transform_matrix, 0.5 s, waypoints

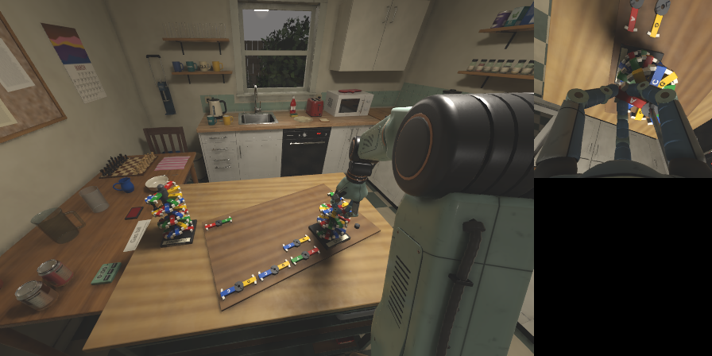R 353 -281 1100, 0 -1 -100, 95 -31 0, 14, tips 0 -15 145, 13 6 144, -13 7 144. Base. Head -25 35. Camera 50 173 1573, 75 -35 -57, -42 -91 0
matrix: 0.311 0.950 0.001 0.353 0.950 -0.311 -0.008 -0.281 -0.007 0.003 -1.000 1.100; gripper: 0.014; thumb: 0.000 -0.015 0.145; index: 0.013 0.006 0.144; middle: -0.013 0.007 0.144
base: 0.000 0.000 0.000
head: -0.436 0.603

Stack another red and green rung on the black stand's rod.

matrix: 0.311 0.950 0.001 0.354 0.950 -0.311 -0.009 -0.281 -0.008 0.003 -1.000 1.103; gripper: 0.031; thumb: 0.000 -0.024 0.146; index: 0.021 0.012 0.146; middle: -0.021 0.012 0.146
head: -0.433 0.603
